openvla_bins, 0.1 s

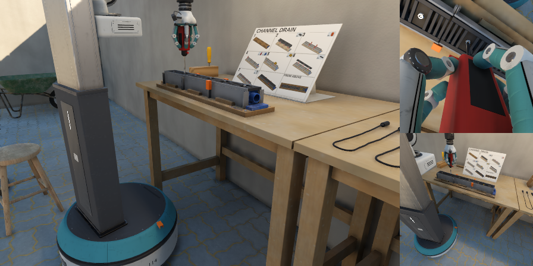R -69 -418 1252, -1 94 35, -17 -34 92, 38, tips 0 -26 146, 28 -13 146, 22 20 146, -12 22 144, -26 -7 145. Base. Camera 1100, -1 -94 -34

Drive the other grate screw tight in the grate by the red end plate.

129 126 127 128 127 127 38 128 128 128 128 129 128 127 129 128 127 127 129 128 127 128 128 128 128
